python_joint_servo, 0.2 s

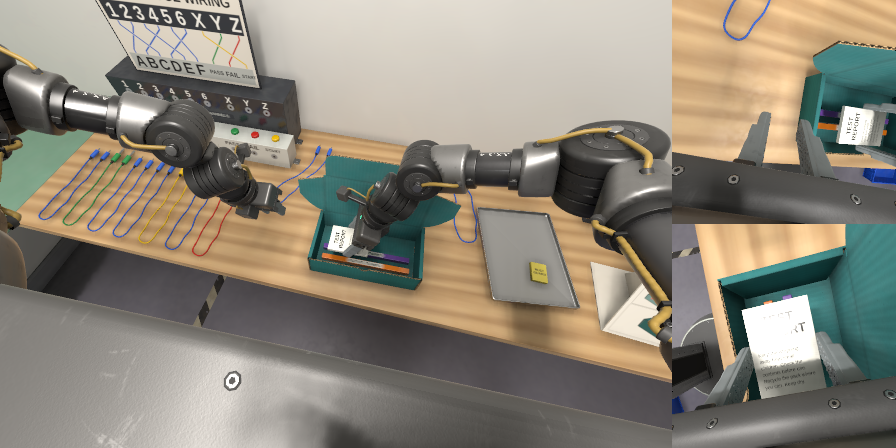R joints 78 6 -111 88 -46 -7 -101, 473 48 103, 0 37 -93, 100 -1 0, 69. L joints 90 46 -116 124 -49 -29 -24, 474 236 179, 34 -21 -92, -7 -98 20, 30. Torso joints 861. Base. Camera 118 17 742, 52 10 -85, 20 -98 0
right.servo_j([1.367, 0.111, -1.930, 1.543, -0.801, -0.127, -1.765])
right.gripper.move(0.069)
left.servo_j([1.566, 0.808, -2.016, 2.172, -0.855, -0.513, -0.421])
left.gripper.move(0.030)
torso.move(0.861)
base.move(0.000, 0.000, 0.000)

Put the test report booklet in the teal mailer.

right.servo_j([1.286, 0.088, -1.971, 1.427, -0.733, -0.124, -1.859])
right.gripper.move(0.059)
left.servo_j([1.565, 0.811, -2.016, 2.171, -0.852, -0.512, -0.425])
